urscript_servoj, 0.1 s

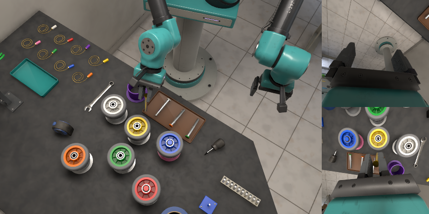R joints -22 46 91 -62 35 71, 770 -32 216, 52 -4 -85, -8 -100 1, 17. L joints 3 32 93 -24 57 11, 641 374 199, 0 0 -100, 0 -100 0, 94. Camera 1170 122 1032, -41 -10 -91, -26 97 1
servoj([-0.3905, 0.8019, 1.5936, -1.0737, 0.6151, 1.2350]) # right
rq_move(208) # right
servoj([0.0473, 0.5526, 1.6230, -0.4220, 0.9890, 0.1881]) # left
rq_move(0) # left

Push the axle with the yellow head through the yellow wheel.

servoj([-0.3826, 0.8643, 1.4154, -0.8607, 0.7047, 1.0063]) # right
rq_move(229) # right
